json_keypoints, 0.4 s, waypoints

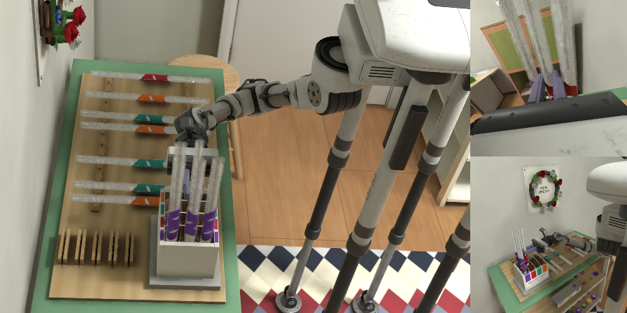R 566 255 241, 0 100 1, 100 0 0, 15. Base. Camera 688 1304 1366, -13 -71 -69, -99 6 13
{"arm": {"points": [565.5, 134.9, 240.4, 548.1, 255.0, 241.2, 583.3, 254.9, 241.2]}, "base": [0.0, 0.0, 0.000]}

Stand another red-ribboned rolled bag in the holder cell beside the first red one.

{"arm": {"points": [565.5, 134.9, 231.4, 542.6, 255.0, 232.2, 588.8, 254.9, 232.2]}, "base": [-0.1, -0.1, 0.000]}
